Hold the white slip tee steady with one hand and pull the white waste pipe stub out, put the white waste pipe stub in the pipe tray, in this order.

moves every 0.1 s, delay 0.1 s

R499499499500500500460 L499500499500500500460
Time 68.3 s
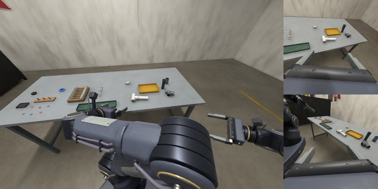C542 R587614315419531549547486587110e605552228 L466601336532553579595488470110e516546264

R493501504499502500460 L502503504500502500460
R484504512499504501460 L506507513500505501460
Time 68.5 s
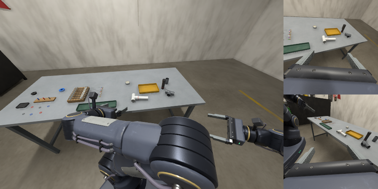C542 R586614315419531549548486587110e605552228 L466601336532553579595488470110e516546264

R473507521498506501500 L510512523499509502500
R464510527497509501500 L514515530499511503460e473485508
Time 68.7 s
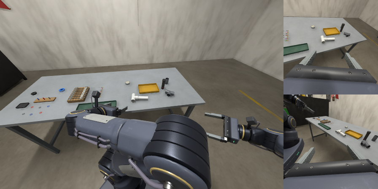C542 R582615319420531552551488585106e604552229 L468603340535553577593489465089e514545264

R459510531497510501467 L516516534500512504500e468484513
R459510531497510501500 L516516534500513503500e464484516
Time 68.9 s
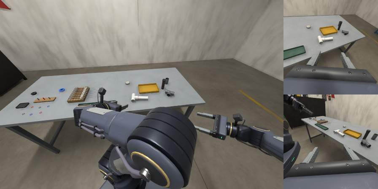C542 R574618325424531557557490582077e603551232 L472607347541555573590491457060e508541265

R459510530497510501500 L517516535499512503500e460485520
R458509531497510501500 L518515536500512503500e457487523
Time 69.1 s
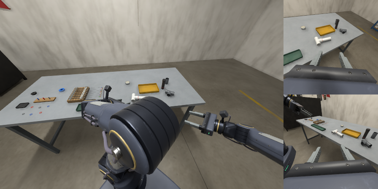C542 R565620333428532561563493578066e602551235 L476611355546557568585493448056e500538269

R459508530497510501500 L517514535500512503500e456490525
R458508530497510501500 L517514535500512503500
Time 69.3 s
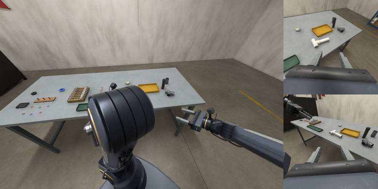C542 R557622339432533565568495573066e601552240 L480614363551558564580495441056e491535274

R458508531498510501500 L517514536499512503500
R459508531498510502500 L517515535499512504500
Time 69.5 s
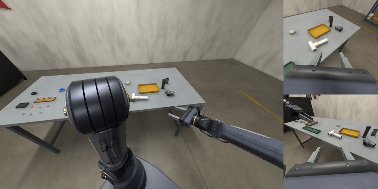C542 R547624346436534569573498568066e600554245 L484617371555560558574496433056e481533280

R460509529497509502500e486510534 L516514534500512504500
R460509528497509501500e470503535 L516513533500511503500
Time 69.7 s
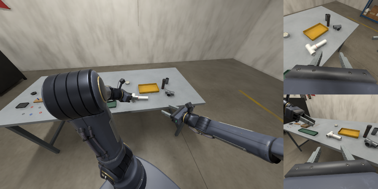C542 R539626353441534573578500563066e599557252 L488621378559562552568497427056e468534287

R459509529497510501500 L516513535500511503500
R460508529497510501500 L515512535500512503500
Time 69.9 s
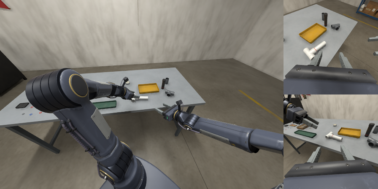C542 R530628359445536576582503558066e593558260 L492624385562563547561498421056e451538294

R460508530498510501500 L517514535500513503500
R460509531498511501500 L518517535500513504500
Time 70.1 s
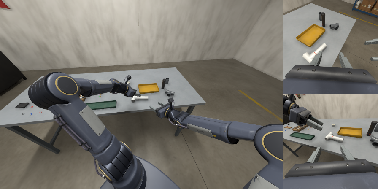C542 R521630366450537578585505552066e582557267 L495627393565565540553499416056e438546303

R461510531497511502500e424503520 L517518533499513504500
R461511531497512502500e416508514 L516519531499514504500
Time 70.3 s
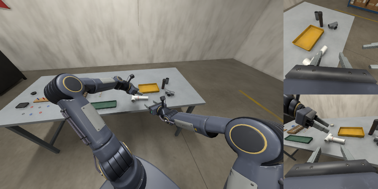C542 R513633373456539581589507545066e568557272 L499631401566567534545500411056e433553314

R462511531497512501500e412516508 L514520528499515504500
R463511530497513501500e411525501 L512519524500514504500
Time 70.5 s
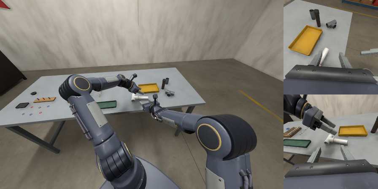C542 R504637380463541583593509537066e551558276 L503636408568569525534500406056e434561325

R464512531497514502500e413537498 L511519520500514505500
R464515531496515503500e423548498 L509520516499514505500
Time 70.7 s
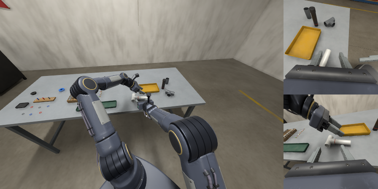C542 R497639387470543585595511528066e533563276 L506640413568571517524501403056e436568334

R469516529496515502500 L507520512499513504500
R474517525497515502500 L506519508500513503500
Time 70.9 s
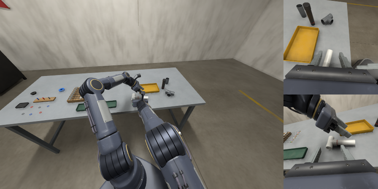C542 R490643393478546586598514517066e517572276 L507645417567574509513500401056e439575341

R483516518497513502500 L503516504500511503500
R491514511498510502500 L501512500500508502500
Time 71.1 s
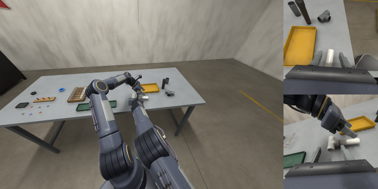C542 R485648399487548587599516506066e508583277 L508649418566575503504500400056e442580345

R497509506499507501500 L501507498500505502500
R499503502e501510505 L500502498500502501500
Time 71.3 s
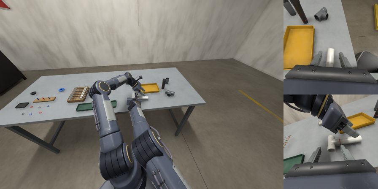C542 R483651401492549587598517499066e506590279 L508652418565576499498500400056e444584348

hold
L500499499
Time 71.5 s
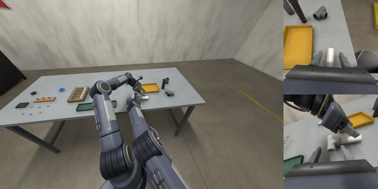C542 R483651401494549587598517497066e505593280 L508652418564577498497500400056e445584349

hold
hold
hold
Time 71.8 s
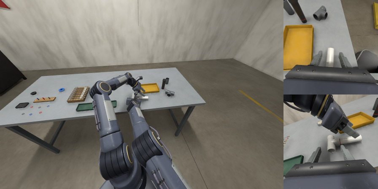C542 R483651402494549587599517498066e506592280 L508652418564577498497500400056e445585349

R501498497 L501497498
hold
hold
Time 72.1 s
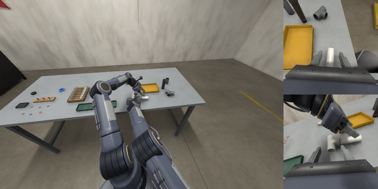C542 R483651401494549587599517498066e506592280 L509652418564577498497500400056e445584348

hold
R498510505 L499510498
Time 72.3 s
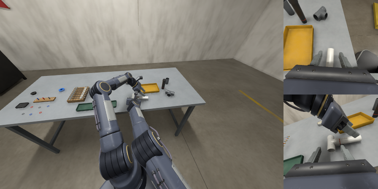C542 R483651401494549587598517498066e505592280 L509652418564577498497500400056e445584349

R495522511e510529517 L499522498
R495529515e516538521 L499528499
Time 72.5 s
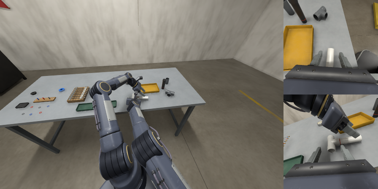C542 R483652402494549587598517498066e506594281 L509653418564577498497500400056e445585349

R496525515e518541520 L500526499
R497520511e516539516 L500520498
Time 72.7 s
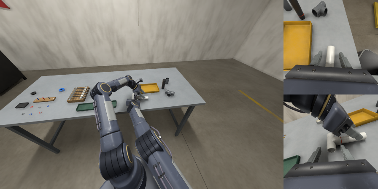C542 R481659406494550587599517497066e509602285 L508660418564577498497500400056e444588350

R498513507e512533511 L500514498
R500506503e508520506 L500506498
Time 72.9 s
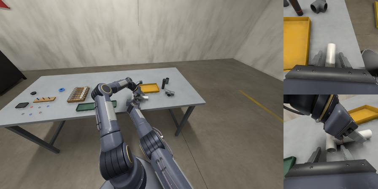C542 R481664409494550587599517497066e513610288 L508665418564577498497500400056e444591351

L500501498
hold
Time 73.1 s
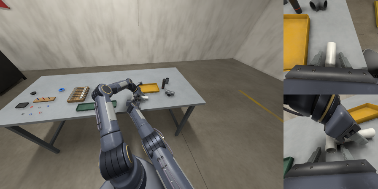C542 R481666410494550587599517497066e514615290 L508667418564577498497500400056e444592351

R500500497500500500460 L500499498500500500460
R500499497500500500460 L500499499500500500460
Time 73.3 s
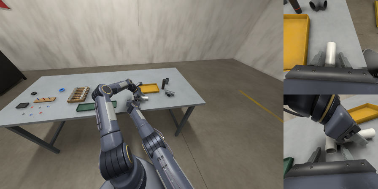C542 R481666410494549587598517497066e514615290 L508667418564577498497500400056e444592351

R500499497500500500460 L500499499500500500460
L500498499500500500460
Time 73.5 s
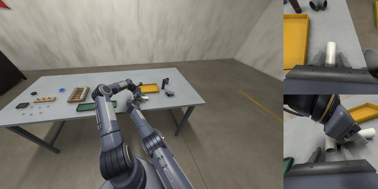C542 R481666410494550587598517497066e514615290 L508667418564577498497500400050e444592351

R501498498500500500460 L500498499500500500465
R501498498500500500460
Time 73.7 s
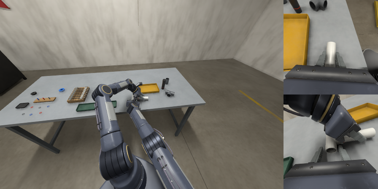C542 R480666410494550587599517497045e514615290 L508667418564577498497500400031e444592351

R500498498501500500490
R500499498501500500490 L501499498
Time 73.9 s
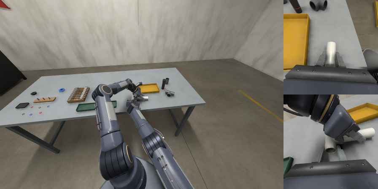C542 R481666410494550587599517497039e515615290 L508667418564577498497500400031e444592351

R500499497500500500490
hold
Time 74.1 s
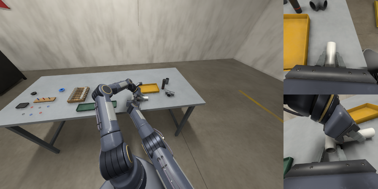C542 R481666410494549587599517497039e514615290 L508667418564577498497500400031e444592351

R500498498
hold
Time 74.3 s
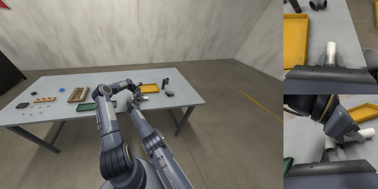C542 R481666410494550587599517497039e514615290 L508667418564577498497500400031e444592351

hold
hold
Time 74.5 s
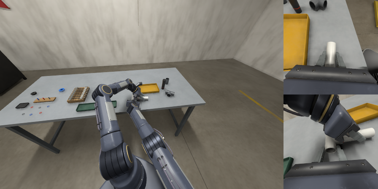C542 R481666410494550587599517497039e514615290 L508667418564577498497500400031e444592351

hold
R499498497501497501500 L505499499
R499498496501495501500 L509499498500500499500
